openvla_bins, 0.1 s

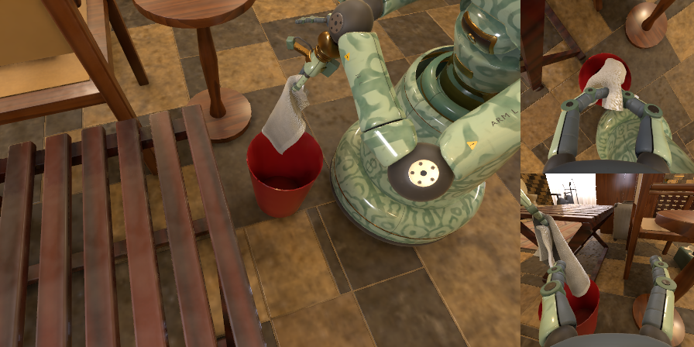R 118 -331 713, -88 45 -17, -48 -81 34, 83, tips 0 -50 96, 0 49 97. L 72 -182 616, -40 30 87, 37 -82 45, 1, tips 0 10 94, 0 -2 91. Camera 996, 1 -48 -88

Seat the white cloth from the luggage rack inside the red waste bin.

128 128 128 128 128 128 255 128 128 128 128 128 128 128 128 128 128 128 128 0 128 128 128 128 128 128
